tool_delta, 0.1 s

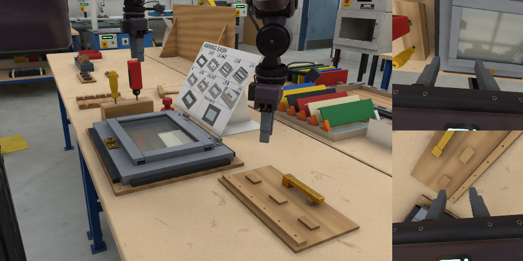R 159 292 708, 0 100 0, -34 0 -94, 38. L -192 185 1110, 0 100 1, 45 0 -89, 58. Base. Camera 452, 0 37 93, 100 0 0

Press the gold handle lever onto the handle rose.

R526480528500501533500 L500500500500500500500
